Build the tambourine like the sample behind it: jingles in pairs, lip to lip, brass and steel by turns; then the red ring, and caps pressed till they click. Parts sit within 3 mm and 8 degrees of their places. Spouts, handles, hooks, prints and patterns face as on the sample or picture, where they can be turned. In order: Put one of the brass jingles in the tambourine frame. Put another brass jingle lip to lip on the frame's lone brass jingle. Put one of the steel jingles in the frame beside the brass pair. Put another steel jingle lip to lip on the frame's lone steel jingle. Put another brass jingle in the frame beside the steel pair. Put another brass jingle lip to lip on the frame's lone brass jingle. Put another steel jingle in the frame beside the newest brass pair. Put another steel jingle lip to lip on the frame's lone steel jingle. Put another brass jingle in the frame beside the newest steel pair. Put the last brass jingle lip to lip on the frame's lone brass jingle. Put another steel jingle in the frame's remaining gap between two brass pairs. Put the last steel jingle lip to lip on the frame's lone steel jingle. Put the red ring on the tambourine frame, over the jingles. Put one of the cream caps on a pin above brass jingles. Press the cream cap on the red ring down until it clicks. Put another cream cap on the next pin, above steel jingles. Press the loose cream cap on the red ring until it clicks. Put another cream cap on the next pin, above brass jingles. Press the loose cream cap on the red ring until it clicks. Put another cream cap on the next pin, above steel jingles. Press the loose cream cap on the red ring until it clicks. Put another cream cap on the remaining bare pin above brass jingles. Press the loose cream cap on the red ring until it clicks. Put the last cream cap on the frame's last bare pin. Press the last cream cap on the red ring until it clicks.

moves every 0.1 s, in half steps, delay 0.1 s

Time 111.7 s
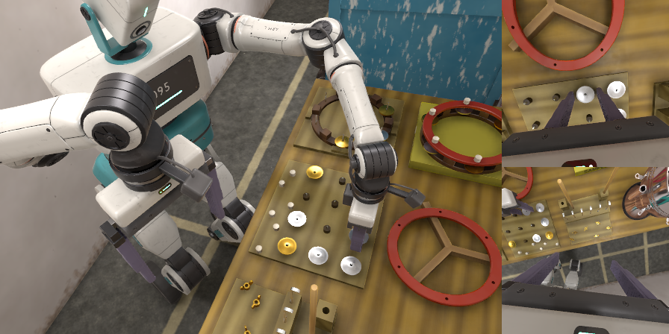C550 R461627322500600500430500428128e388577331 L541701361500600500462500408055e528619434

L500500500500500500484
hold
hold
hold
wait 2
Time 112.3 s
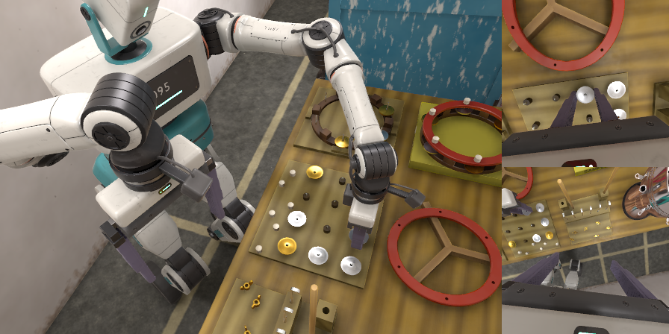C550 R461627322500600500430500428128e388577331 L541701361500600500462500408042e528619434

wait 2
L500478500
L500456504
L505448522
L509456545
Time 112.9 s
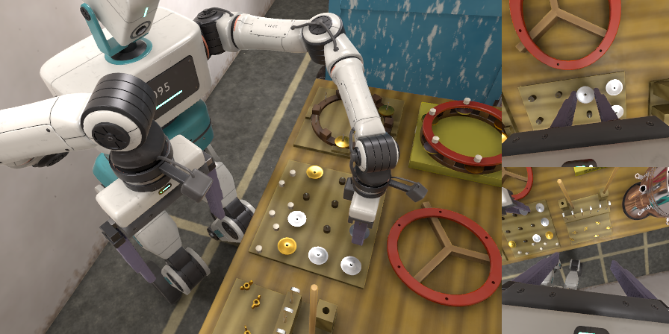C550 R461627322500600500430500428128e388577331 L541693363500600500462500408042e529615437

L515472574e529468573
L518488595e533476594
L519496606e531486602
L518498609e523490604
